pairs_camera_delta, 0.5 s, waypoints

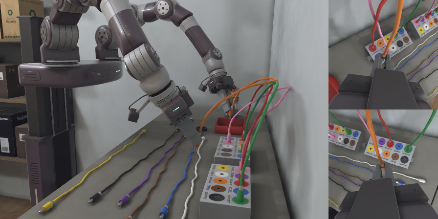R 72 69 722, 54 77 35, 23 26 -94, 13. L 241 -3 1094, 23 91 -34, -84 1 -54, 12. Base. Camera 1257, 0 -98 -20

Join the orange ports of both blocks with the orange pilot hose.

R: position x=+61 y=+60 z=+26 rotation rx=-1.9 ry=+1.7 rz=-8.0 grip=-13 | L: position x=+36 y=+73 z=-38 rotation rx=-2.7 ry=+1.3 rz=-8.3 grip=-12 | base forward=+0 left=+0 turn_left=+0.0
